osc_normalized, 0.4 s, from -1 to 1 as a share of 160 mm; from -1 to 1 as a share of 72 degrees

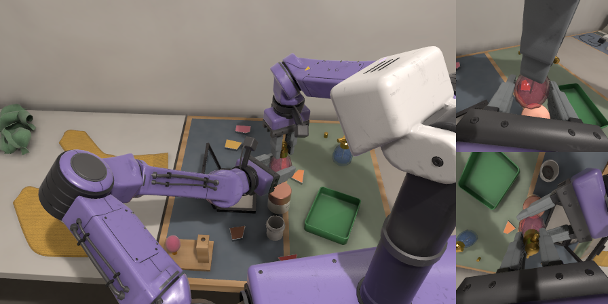R 530 -2 179, 0 1 -100, -26 97 1, 27. L 529 1 126, 54 -77 -34, -82 -57 0, 55. Base. Camera -184 234 876, 72 -10 -69, -16 -99 -1

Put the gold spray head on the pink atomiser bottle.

[-0.001, -0.002, -0.002, 0.002, 0.002, 0.001, -0.26, 0.000, 0.000, 0.000, 0.000, 0.000, 0.000, 0.05, 0.000, 0.000, 0.000]
